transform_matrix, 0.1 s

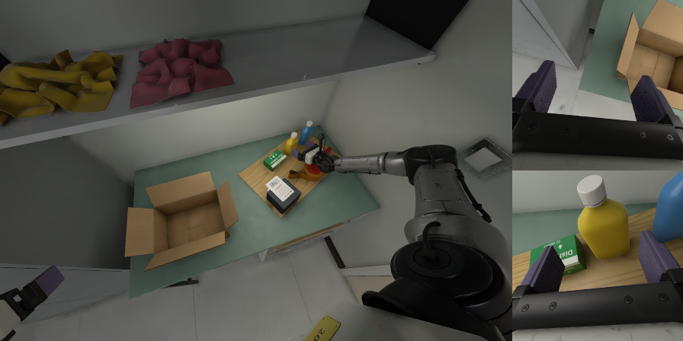R 509 -570 117, 95 -3 -31, -7 -99 -10, 94. L 483 338 387, 66 -14 -74, -21 -98 0, 94. Base. Camera 214 -43 802, 41 -33 -85, -62 -78 0
right matrix: 0.301 -0.068 0.951 0.509 -0.117 -0.993 -0.034 -0.570 0.947 -0.101 -0.306 0.117; gripper: 0.094
left matrix: 0.727 -0.206 0.655 0.483 -0.155 -0.979 -0.136 0.338 0.669 -0.003 -0.743 0.387; gripper: 0.094
base: 0.000 0.000 0.000

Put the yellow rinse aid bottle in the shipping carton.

right matrix: 0.342 -0.013 0.940 0.514 -0.013 -1.000 -0.009 -0.579 0.940 -0.009 -0.342 0.111
left matrix: 0.727 -0.206 0.655 0.483 -0.154 -0.979 -0.136 0.338 0.669 -0.002 -0.743 0.387
